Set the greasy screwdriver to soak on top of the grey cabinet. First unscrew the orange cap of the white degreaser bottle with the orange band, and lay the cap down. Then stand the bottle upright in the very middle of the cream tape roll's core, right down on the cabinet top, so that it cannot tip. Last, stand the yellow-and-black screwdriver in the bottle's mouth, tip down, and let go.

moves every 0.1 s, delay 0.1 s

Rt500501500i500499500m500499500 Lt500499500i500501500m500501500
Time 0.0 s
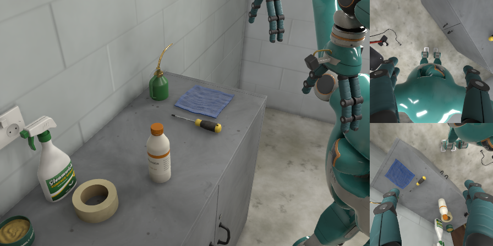C537 R557595492500600501531500405126t500425646i512574647m488574647e609574530 L577605404500600500468500595126t500575645i512426647m488426647e614568342

R499503499499499501500t500509500i500491500m500491500 L500500500500501500500t500491500i500509500m500509500
R496507497498499502500t500512500i500488500m500488500e495507508 L500501500500503500500t500488500i500512500m500512500
R491515495496497504500t500511500i500489500m500489500e487514516 L500501500500507500500t500489500i500511500m500511500
R486524492493495506500t500502501i500499501m500499501e485521523 L499502501500510500500t500492500i500511500m500511500
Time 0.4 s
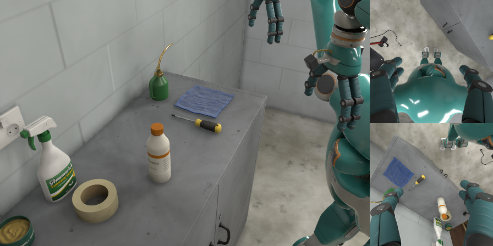C537 R556597491498600498533499405111t500435646i512563647m488563647e609575532 L577605404500600500471500596112t500565646i512436647m488436647e614568342

R481531489491494508500t500514502i500490502m500490502e484526525 L499503501500513500500t500493500i500511500m500511500
R477537486490494510500t500499499i500498499m500498499e485529525 L500503501500516500500t500494500i500511500m500511500
R474539485489493511500t500500498i500499498m500499498e483534525 L500503500500518500500t500494500i500511500m500511500
R473538486490493512500t500501499i500500499m500500499 L499503500500518500500t500494500i500504500m500504500
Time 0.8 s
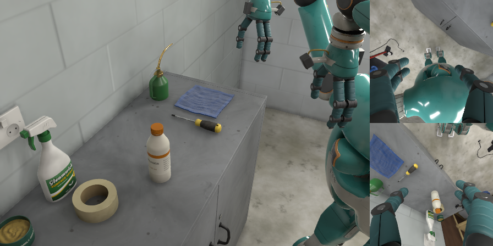C537 R547612486486598485542492410099t500441647i512557648m488557648e602586542 L577606404500600500493500600090t500557646i512449647m488449647e612570342

R473536485491493512500t500519501i500487501m500487501e480537520 L499503501500517500500t500493500i500504500m500504500
R474532485491493511500t500499500i500501500m500501500e499515511 L499503501500515500500t500492500i500503500m500503500
R475531486492494511500t500494499e512501505 L500503500500515500500t500498500i500505500m500505500
R473532486492494512500e510499503 L501502500500516500500t500502500i500501500m500501500
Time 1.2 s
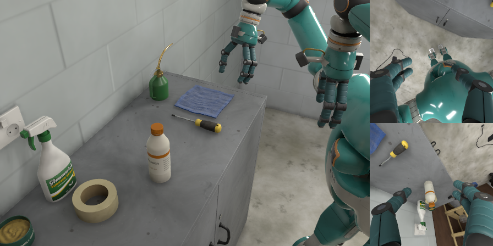C537 R534628479472591469554488416090t500447647i512554648m488554648e596599550 L576607404500600500518500598077t500548646i512454647m488454647e609572341

R469536486492494512500 L500504500500517500500t500498500i500501500m500501500
R466535487492494513500 L499503501500517500500t500495500i500504500m500504500
R465535486492495513500 L499504501500517500500t500482499i500513499m500513499
R465534486492495513500 L499503501500517500500t500498500i500499500m500499500
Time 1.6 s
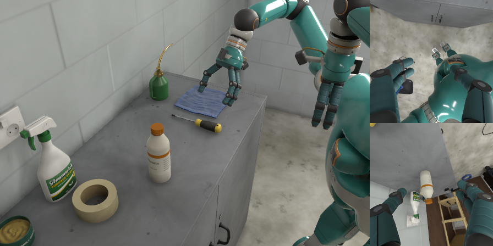C537 R521643472460580455564489424102t500440646i512559647m488559647e597600551 L577609405500600500542500591071t500546646i512458647m488458647e606574340

R465534486493495513500 L499503501500518500500i500496500m500496500
R463533487493496514500 L499503501500518500500t500507500
R464532488493497513500 L499503500500517500500
R467529489494497512500 L500503500500515500500e497503500
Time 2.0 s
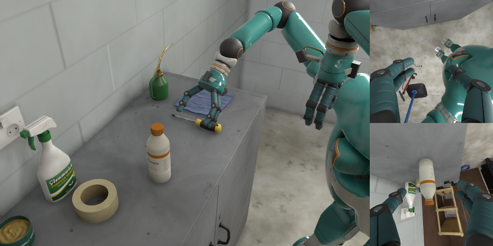C537 R505657464450565443571494430102t500440646i512559647m488559647e587607552 L576610405500600500565500576071t500545646i512457647m488457647e603577340

R472523491496498510500 L500502500500512500500
R481516495497499507500 L500501500500508500500
R488509498498500504500 L500501500500505500500
hold
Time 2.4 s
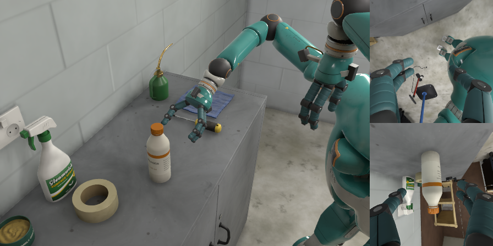C537 R495666460444555438574499433102t500440646i512559647m488559647e578619551 L576611405500600500577500564072t500545646i512456647m488456647e602578340

R499501501500500501500
hold
hold
R497501498t500508500i500496500m500496500
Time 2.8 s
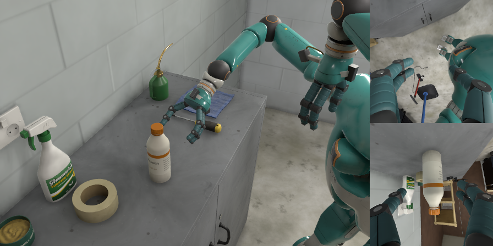C537 R495666460444554437574500433102t500440646i512559647m488559647e577620551 L576611405500600500577500563072t500545646i512456647m488456647e602579340

R494503494
R491506488t500506500i500496500m500496500
R487509484t500501500i500495500m500495500
R483512480
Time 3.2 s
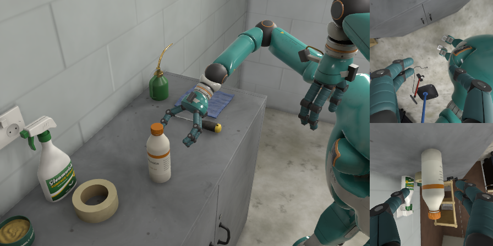C537 R492668456444554437575500433091t500447646i512555647m488555647e574624550 L576611405500600500577500563072t500545646i512456647m488456647e602579340

R481513478500501499500i500495500m500495500
R482512479t500502500i500495500m500495500
R484510482i500495500m500495500e482517485
R489507488t500503500i500495500m500495500
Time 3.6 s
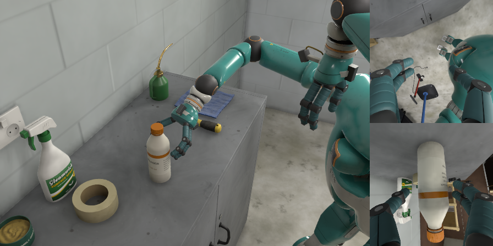C537 R484674447444555438574500433085t500447646i512550647m488550647e563636544 L576611405500600500577500563072t500546646i512456647m488456647e602579340

R494504493t500503500i500495500m500495500
R497502497t500504500i500495500m500495500
Rt500504500i500495500m500495500
Rt500504500i500495500m500495500
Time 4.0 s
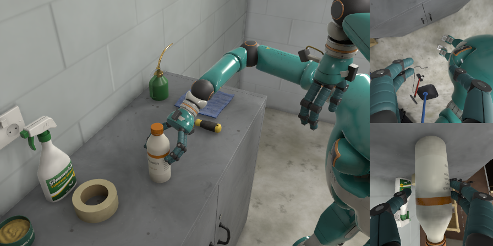C537 R481675444444555438574500433076t500451646i512544647m488544647e560639540 L576611405500600500577500564072t500546646i512456647m488456647e602579340

Rt500504500i500495500m500499500
Rt500504500i500495500m500501500
Ri500495500
Rt500504500i500501500m500501500
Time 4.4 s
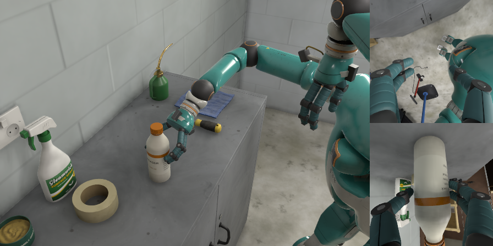C537 R481675444444555438574500433068t500456646i512539647m488543647e559640540 L576611405500600500577500564072t500546646i512456647m488456647e602579340

Rt500505500
Rt500505500i500502500
Rt500505500i500496500m500496500
Rt500516497i500486498m500487499
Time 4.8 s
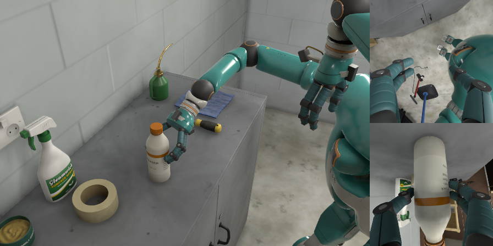C537 R481675444444555438574500433065t500460646i512540647m488543647e560639540 L576611405500600500577500564072t500546646i512456647m488456647e602579340

Rt500526493i500477495m500478496
Rt500530492i500475495m500477496
Rt500532490i500473494m500476495
Ri500473494m500476495
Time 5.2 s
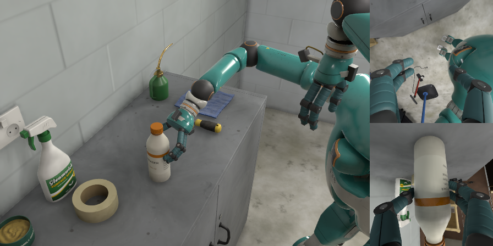C537 R481675444444555438574500433058t500462645i512538646m488539646e560640540 L576611405500600500577500564072t500546646i512456647m488456647e602579340

hold
Rt500531491
hold
hold
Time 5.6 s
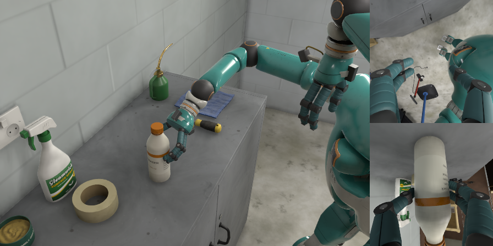C537 R481675444444555438574500433058t500463645i512538646m488539646e559640540 L576611405500600500577500564072t500546646i512456647m488456647e602579340

R500497500 L497501501500502500500
R500493500 L493502503500504501500
R500488500500498501500 L486505505500508501500
R502485500500496501500 L480507507501512502500e494502507
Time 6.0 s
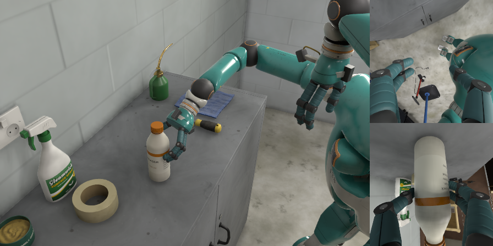C537 R481674444444555438574500433057t500463645i512538646m488537646e559639540 L574612406499600500580501560072t500546646i512456647m488456647e601579341

R503486500501493502500 L473509509501515503500e495500510
R504489499502490503500 L470510510500516503500e490504513
R507495497503487502500 L469511511500517503500
R510496495503485503500 L468510512501517504500
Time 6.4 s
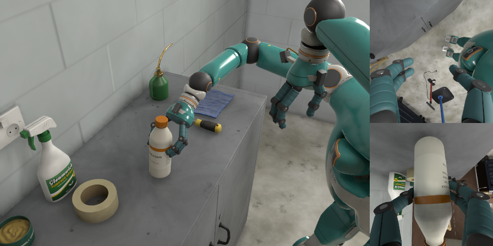C537 R483669444451555433582504443057t500463645i512538646m488537646e560637541 L562616410496600501591503540072t500546646i512456647m488456647e597581345

R514499494503484503500 L467511511501517504500
R517498493503483504500 L467510511500517504500
R521496491503483504500 L467510512499517504500
R524496489503484503500 L467510513499517504500
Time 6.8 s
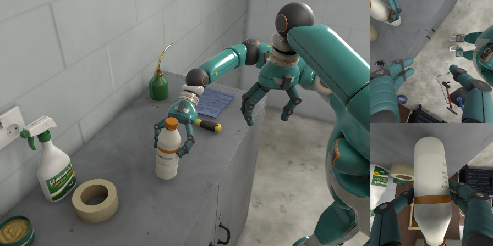C537 R490668440466556425593510465057t500463645i512538646m488537646e560638540 L547620415491600504599508515072t500546646i512456647m488456647e590586352

R527496487503484503500 L466510513500517504500
R529496486503484503500 L465509513500517504500
R529496486503486503500 L465509514499517505500
R526495488502488503500 L466509514499517505500
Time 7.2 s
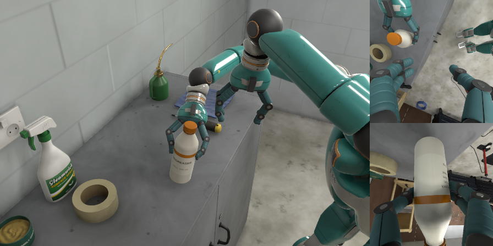C537 R502667435482559421598515489057t500463645i512538646m488537646e559639540 L532624421487599506599513489072t500546646i512456647m488456647e584591362

R520497491501491502500 L469509513499516504500
R513498494501495501500 L473507511499513504500
L480505508499509503500
R502499500500499500500 L488502505499506502500
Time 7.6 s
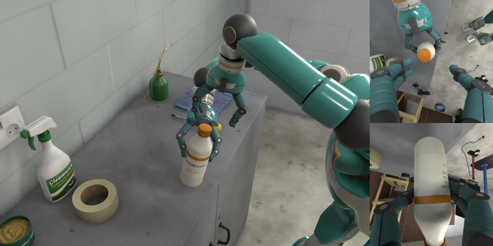C537 R510666431489560421598518500057t500463645i512538646m488537646e558639539 L519628426483598507593518468072t500546646i512456647m488456647e582596375

L495501502
hold
hold
L499502501t500496500i500504500m500504500
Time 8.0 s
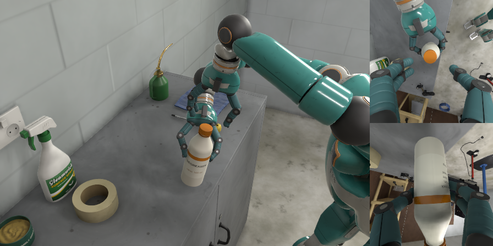C537 R510666431490560421598518501057t500463645i512538646m488537646e558640539 L516628427482598507592519465072t500546646i512456647m488456647e582597380

L499504502i500505500m500505500
L498508504499499500500t500496500i500505500m500505500
L496511504498499501500t500496500i500505500m500505500
L496515505497499501500t500495500i500505500m500505500
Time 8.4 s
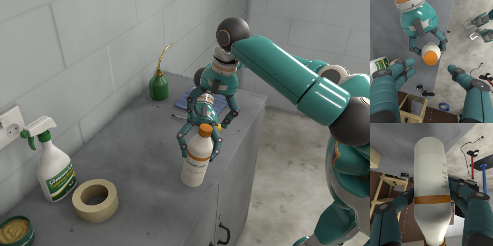C537 R510666431490560421598518501057t500463645i512538646m488537646e558640539 L515631428482598506592519465064t500542646i512461647m488461647e581598381

L496517505497499501500t500495500i500505500m500505500
L496516504497498501500t500495500i500505500m500505500
L497514502t500495500i500505500m500505500
L498510501499499500500t500495500i500505500m500505500
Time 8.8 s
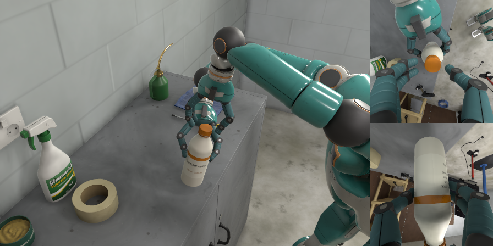C537 R510666431490560421598518501057t500463645i512538646m488537646e558640539 L514638430481598501592518466052t500536646i512466647m488466647e580601383

L499505500t500494500i500505500m500505500
L499502500499500500500t500494500i500505500m500505500
L500501500t500494500i500506500m500506500
Lt500494500i500506500m500506500
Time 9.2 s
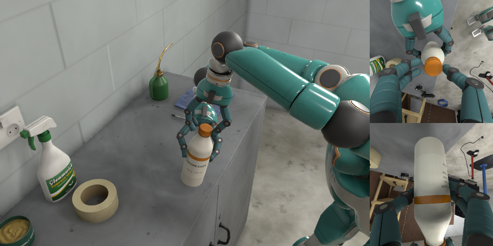C537 R510666431490560421598518501057t500463645i512538646m488537646e558640539 L513640430481598500592518466040t500529646i512472647m488472647e580602384

Lt500499500i500506500m500506500
Li500506500m500506500
Lt500501499i500506500m500506500
Li500506500m500506500
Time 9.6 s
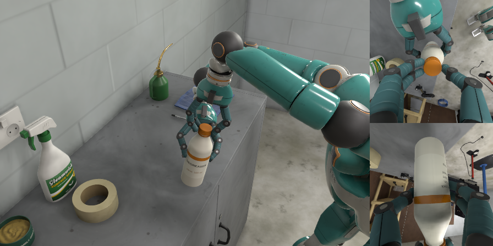C537 R510666431490560421598517501057t500463645i512538646m488537646e558640539 L513640430481598500592518466032t500528646i512479647m488479647e580602384

Li500506500m500506500
Li500500499m500506500
Lt500494499i500505499m500504499
Lt500482495i500513495m500511495
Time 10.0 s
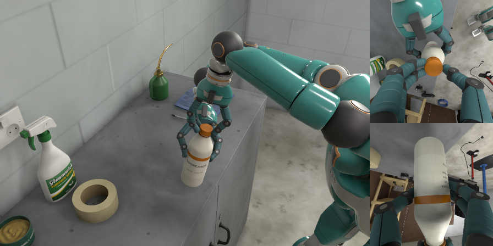C537 R510666431490560421598518501057t500463645i512538646m488537646e558640539 L513640430481598500592518466030t500529646i512482647m488484647e580602384

Lt500477492i500518493m500515493
L500500500500499500500m500515493
L500499500502492500500t500478492i500518493m500516493
L501499500503484500500
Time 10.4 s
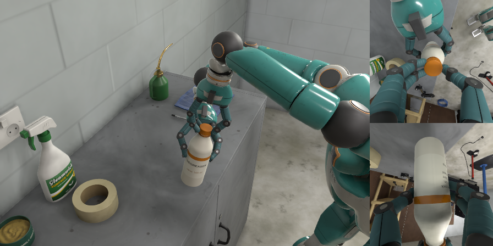C537 R510666431490560421598518501057t500463645i512538646m488537646e558640539 L513640430481598500593518468026t500527645i512483647m488485646e580602384

L501499499505473500500t500477492i500519493m500517493
L501499498507462500500t500474490i500521492m500519492
L501499498509454500500t500472488i500523490m500521490
L501499499510450500500t500473489i500522491m500521491
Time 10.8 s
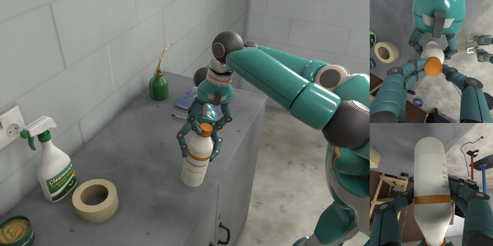C537 R510666431490560421598518501057t500463645i512538646m488537646e558640539 L513640429481598500597519515025t500527645i512483647m488485646e580602384

L502500499510448500500t500477492i500519493m500517493
L502500500510447500500t500475490i500521491m500519492
L502499500510447500500t500472488i500523490m500521490
L502499500511448500500t500470487i500524489m500522490
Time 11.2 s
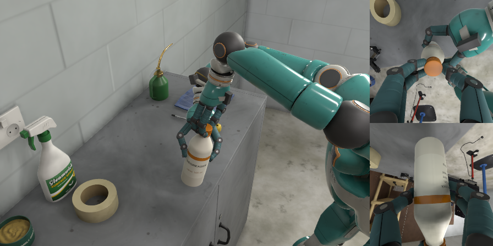C537 R510666431490560421598518501057t500463645i512538646m488537646e558640539 L514640429480598499557512581025t500527645i512483647m488485646e580601382

L502499501511448500500e502494499
L502499501511447499500
L502499501510447500500
L501500501510448500500
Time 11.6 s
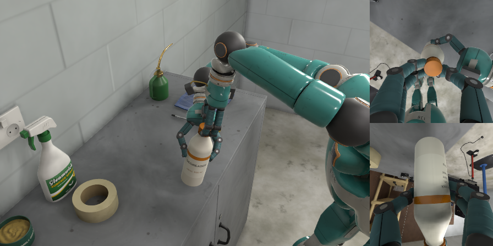C537 R510666431490560421598518501057t500463645i512538646m488537646e558639539 L515640429481598500481497598025t500526645i512483647m488485646e581599382

L501499502511448500500
L501499502511447500500
L501499502510447500500
L500499502510448500500
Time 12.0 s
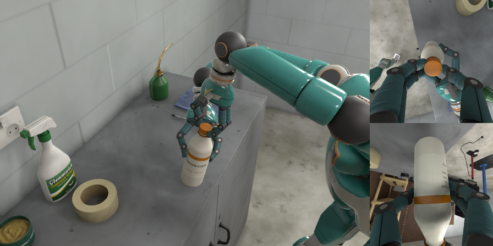C537 R510666431490560421598518501057t500463645i512538646m488537646e558640539 L515640430481598500417484554025t500526645i512483647m488485646e581598382

L500499501510448500500
L499499501511447500500
L499499501510447500500
L499499501510448500500
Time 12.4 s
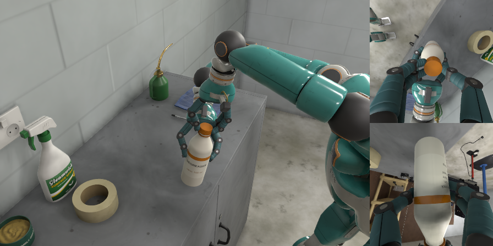C537 R510666431490560421598518501057t500463645i512538646m488537646e558640539 L515640431481598500405482476025t500526645i512483647m488485646e582597384

L499498501510448501500
L499498501510447500500
L499498500510447500500
L499499500510448500500
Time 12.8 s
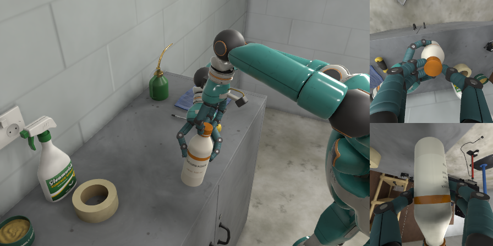C537 R510666431490560421598518501057t500463645i512538646m488537646e558640539 L514640431481598500451490413025t500526645i512483647m488485646e583597386

L499499499510448500500
L499499499510450500500
L499498499507462500500
L500497499504476500500
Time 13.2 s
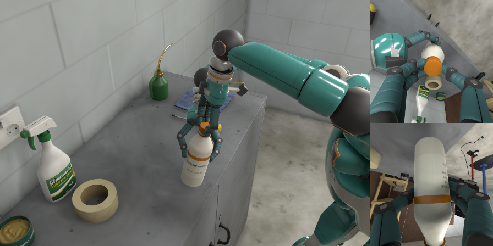C537 R510666431490560421598518501057t500463645i512538646m488537646e558640539 L514639431481598500523505403025t500526645i512483647m488485646e583596386

L501498500502488500500t500473489i500522490m500520491
Lt500479493i500518493m500516494
hold
hold
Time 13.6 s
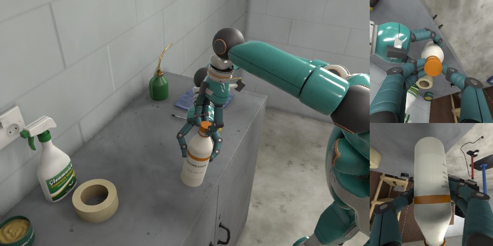C537 R510666431490560421598518501057t500463645i512538646m488537646e558640539 L514638431481598500538507408025t500526645i512483647m488485646e584595387

L501498500
L501494500
L502489500
L505485499
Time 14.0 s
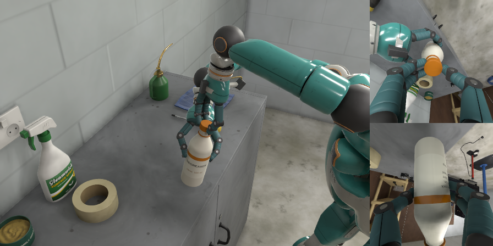C537 R510666431490560421598518501057t500463645i512538646m488537646e558640539 L514637430481598500538507408026t500527645i512483647m488485646e584595387

L509483493
R500499500 L514484485e509478476
R498497500500501500500 L519489476
R495494500500502500500 L520497469500501500500
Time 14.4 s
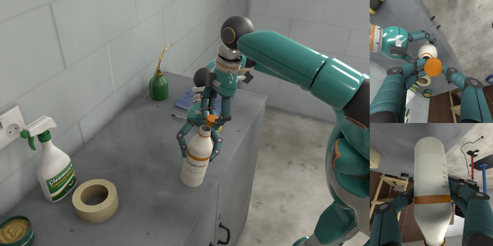C537 R510666431490560421598517501057t500463645i512538646m488537646e558640539 L518630426481598500538507408026t500527645i512483647m488485646e586589383

R487490499500504499500 L513509467500504500500t500477492i500519493m500517493
R479487498499507498500 L503521469500506499500t500478492i500518493m500516493
R469486498499511498500 L492534477500508499500t500479493
R461485497499513498500 L484542485500510499500
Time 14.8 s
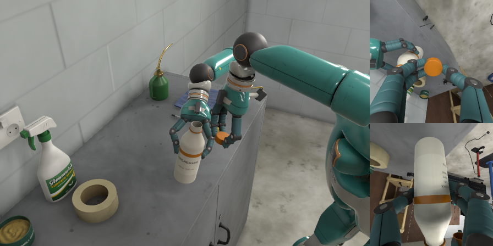C537 R503662431484560421598515492057t500463645i512538646m488537646e556639537 L522636412481598501532507405026t500527645i512483647m488485646e589584364

R458486495498515497500 L481546494500510499500
R457488494498516497500 L481547501500509499500
R457491493498516497500 L481547509500508500500
R456492492498516497500 L481546515500508500500
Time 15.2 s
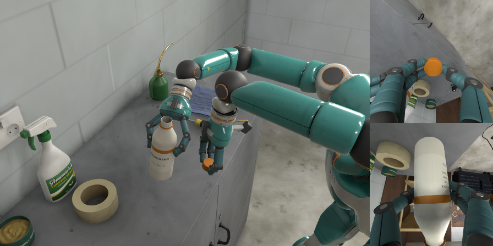C537 R483656428469559425595511470057t500463645i512538646m488537646e550638529 L514656411483598504518507402026t500527645i512483647m488485646e583595361

R456495490499516497500 L482545519500508500500t500477492i500519492m500517493
R457497489499516497500 L483545522500507501500t500479493i500518493m500516494
R458500487498516497500 L483543524500506501500t500477492i500519492m500517493
R458502485498517498500 L484541524500505500500t500475490i500521491m500519492
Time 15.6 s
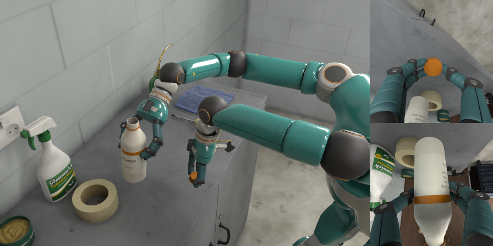C537 R464655424455560433585506448057t500463645i512538646m488537646e543637516 L506676420483598505506506400026t500527645i512483647m488485646e576610370

R458505484499517498500 L488537521500504500500t500477492i500519492m500517493
R459506483499516497500 L492532516500503501500t500475490i500521491m500519492
R464507483498514497500 L495523509500502501500t500476491
R469507485499513498500 L498515504t500479493i500518493m500516494
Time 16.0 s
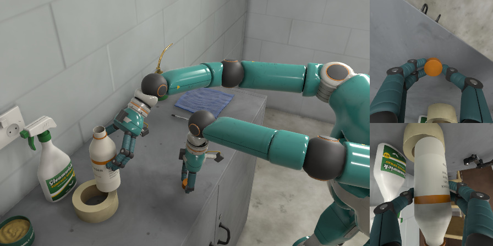C537 R445657417443561444571501429057t500463645i512538646m488537646e537636498 L502692428484599506501506400025t500526645i512483647m488485646e574625384

R478506490499509499500 L499508501
R488504493499505500500 L500504500500500501500
R494502498500503500500 Lt500478492i500519492m500517493
Lt500475490i500521491m500519492
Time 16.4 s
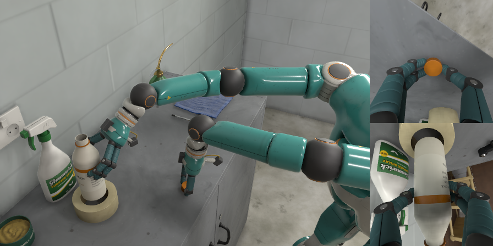C537 R437659413438561450562499421057t500463645i512538646m488537646e535636483 L501695428483598506500506400026t500527645i512483647m488485647e574628386

R500499500 Lt500472489i500523490m500522491
Lt500471488i500525489m500523490
L500500500
hold
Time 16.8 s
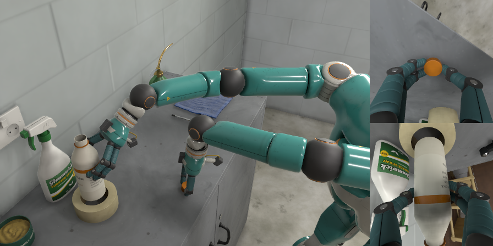C537 R436659413438561451561499421057t500463645i512538646m488537646e535635482 L501695428483598506500506400025t500526645i512483647m488485647e574628386

hold
hold
Lt500475490i500521491m500519491
Lt500489497i500509497m500508497
